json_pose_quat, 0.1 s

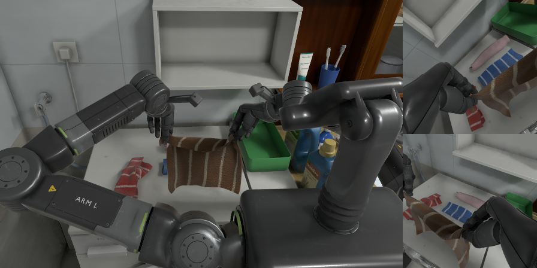R 402 98 282, -9 47 -88, 98 19 0, 0, tips 15 37 125, 20 51 126, 4 50 126, -13 47 122, -28 49 109. L 404 290 282, 0 0 -100, -99 12 0, 0, tips 14 -36 125, 22 -51 126, 4 -50 126, -12 -47 122, -28 -49 110. Base. Camera -301 249 786, 81 -7 -58, -6 -100 3
{"right": {"position": [0.402, 0.098, 0.282], "rotation": [0.189, -0.615, -0.749, -0.157], "gripper": 0.000, "thumb": [0.015, 0.037, 0.125], "index": [0.020, 0.051, 0.126], "middle": [0.004, 0.050, 0.126], "ring": [-0.013, 0.047, 0.122], "little": [-0.028, 0.049, 0.109]}, "left": {"position": [0.404, 0.290, 0.282], "rotation": [0.001, 0.663, -0.749, 0.001], "gripper": 0.000, "thumb": [0.014, -0.036, 0.125], "index": [0.022, -0.051, 0.126], "middle": [0.004, -0.050, 0.126], "ring": [-0.012, -0.047, 0.122], "little": [-0.028, -0.049, 0.110]}, "base": [0.000, 0.000, 0.000]}

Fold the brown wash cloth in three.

{"right": {"position": [0.402, 0.097, 0.284], "rotation": [0.191, -0.614, -0.750, -0.157], "thumb": [0.018, 0.064, 0.113], "index": [0.019, 0.037, 0.119], "middle": [0.005, 0.043, 0.122]}, "left": {"position": [0.403, 0.292, 0.283], "rotation": [0.001, 0.662, -0.749, -0.001], "thumb": [0.018, -0.066, 0.113], "index": [0.019, -0.035, 0.119], "middle": [0.005, -0.041, 0.121]}}
